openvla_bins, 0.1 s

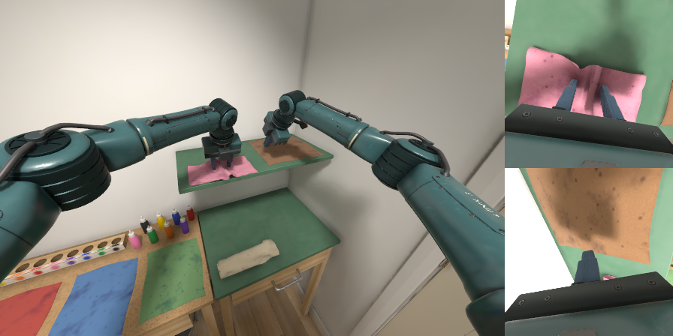R 57 -97 662, -28 43 86, 30 89 -35, 0. L -108 -12 587, -16 59 79, 93 -19 32, 43. Base. Head -12 30. Camera 1461, 0 -87 -50

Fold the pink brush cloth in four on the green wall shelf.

128 128 128 128 128 128 1 128 129 128 128 128 128 99 128 128 128 128 128
